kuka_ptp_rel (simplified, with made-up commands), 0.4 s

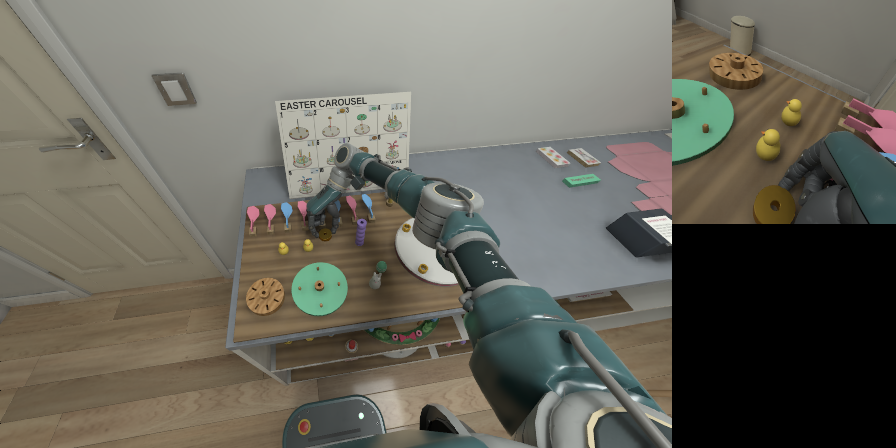R joints 69 16 -84 39 118 -85 -74, 567 -46 24, -36 -5 -93, -13 99 -1, 21, tips 15 21 124, 15 70 125, 6 44 72, -10 40 64, -21 39 57. Torso joints 754. Base. Camera 129 -14 618, 61 -9 -79, -15 -99 0

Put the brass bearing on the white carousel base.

PTP_REL {A1 3.78, A2 8.03, A3 1.34, A4 12.88, A5 1.25, A6 -0.26, A7 8.91}
GRIP(6.5)
SET_thumb({thumb_x 0.2, thumb_y -6.4, thumb_z 1.7})
SET_index({index_x 0.1, index_y 4.7, index_z 1.9})
SET_middle({middle_x 0.1, middle_y 0.2, middle_z -4.6})
SET_ring({ring_x 0.1, ring_y 0.2, ring_z -4.5})
SET_little({little_x 0.3, little_y 0.1, little_z -2.9})
